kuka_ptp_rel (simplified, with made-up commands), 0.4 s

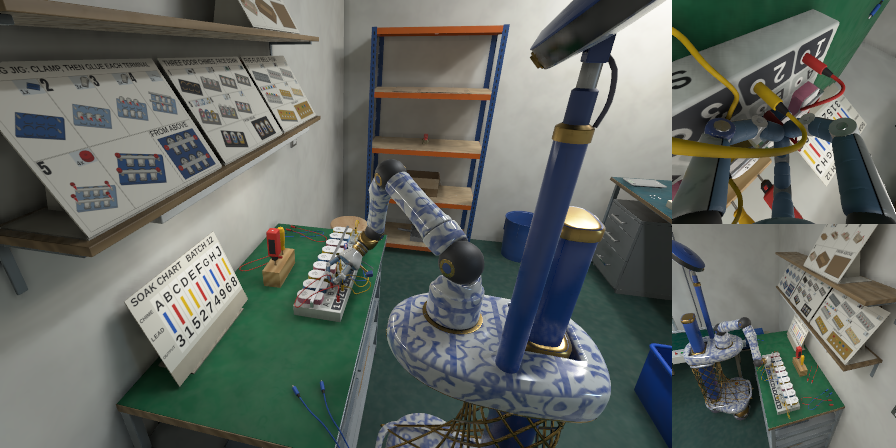R joints 43 58 -13 101 72 71 -160, 468 -206 77, 52 64 -57, 34 45 82, 2, tips 0 -8 129, 8 3 133, -9 2 133. Torso joints 589. Base. Camera 169 837 837, 23 -87 -43, -97 -26 0

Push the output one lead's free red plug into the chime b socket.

PTP_REL {A1 -2.26, A2 -2.18, A3 -1.56, A4 1.76, A5 -0.79, A6 -3.62, A7 1.08}
GRIP(0.0)
SET_middle({middle_x 1.0, middle_y -0.1, middle_z 0.0})
